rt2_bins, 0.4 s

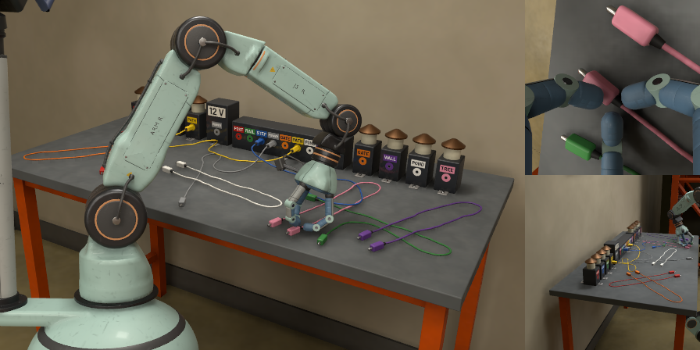R 73 -375 10, -32 35 -88, 60 -64 -48, 17, tips 0 -17 132, 14 8 132, -15 8 133. Base. Camera -1051 -278 582, 93 -1 -37, -1 -100 2

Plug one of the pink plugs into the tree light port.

0 128 128 122 128 128 128 234 128 131 128 125 126 128 132 126 128 128 128 128
